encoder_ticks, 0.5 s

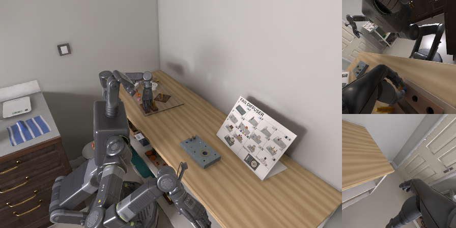R joints 119 111 -72 114 -109 97 -141, 299 -603 183, 0 0 -100, 70 -72 0, 96, tips 15 -12 123, 21 106 124, 4 106 125, -13 107 122, -28 104 102. L joints 80 96 -67 113 130 -91 -90, 302 385 57, 0 0 -100, 31 95 0, 7, tips 15 -33 125, 24 -54 126, 6 -57 126, -10 -40 66, -22 -39 59. Torso joints 164. Base. Camera 90 -1040 1033, 22 78 -59, 96 -28 -1
3403,3316,1225,3342,808,3151,448,96,15,-12,123,21,106,124,4,106,125,-13,107,122,-28,104,102,2956,3138,1290,3329,3526,1009,1023,7,15,-33,125,24,-54,126,6,-57,126,-10,-40,66,-22,-39,59,164,0,0,2048

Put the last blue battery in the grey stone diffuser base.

3403,3316,1225,3342,808,3151,448,96,15,-12,123,21,106,124,4,106,125,-13,107,122,-28,104,102,2966,3136,1309,3326,3537,987,1040,0,16,-43,122,23,-51,124,6,-52,124,-10,-40,61,-20,-40,56,164,0,0,2048
